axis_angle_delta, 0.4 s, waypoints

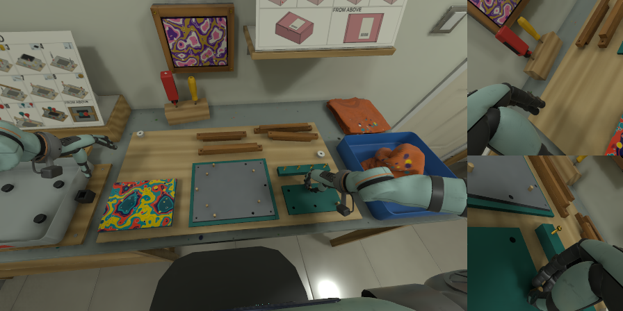R 351 -292 36, 1 0 -100, 87 50 0, 4, tips 13 30 104, 18 48 105, 4 47 105. L 425 339 168, 0 0 -100, -94 35 0, 81, tips 13 10 103, 18 -89 104, 3 -90 105. Base. Camera 127 -7 572, 57 -6 -82, -8 -100 1

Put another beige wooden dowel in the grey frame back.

right position: 0.1 0.2 1.0; gripper: 0.0; thumb: 0.0 0.4 -0.1; index: 0.0 -0.4 -0.1; middle: 0.0 -0.2 -0.1
left position: 0.0 0.0 0.0
base: 0.0 0.0 0.0
